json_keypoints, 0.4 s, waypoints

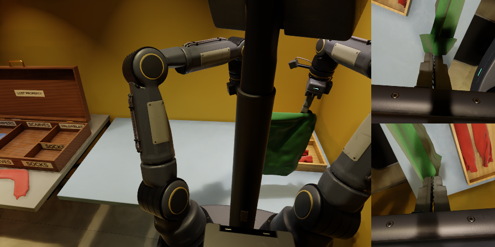R 437 -227 1180, 3 13 -99, 96 -28 -1, 2. L 414 -14 1182, 4 -14 -99, -96 -27 0, 1. Base. Camera -342 35 1634, 81 18 -56, 17 -98 -7
{"right": {"points": [433.4, -243.6, 1298.9, 426.5, -224.3, 1180.1, 447.7, -230.5, 1179.9]}, "left": {"points": [410.1, 2.2, 1301.2, 404.2, -17.0, 1182.4, 424.8, -11.2, 1182.4]}, "base": [0.0, 0.0, 0.000]}

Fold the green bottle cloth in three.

{"right": {"points": [434.9, -244.4, 1315.9, 429.9, -225.3, 1197.1, 449.2, -230.6, 1197.1]}, "left": {"points": [415.7, 11.1, 1315.1, 410.0, -7.8, 1196.3, 429.4, -2.7, 1196.3]}}
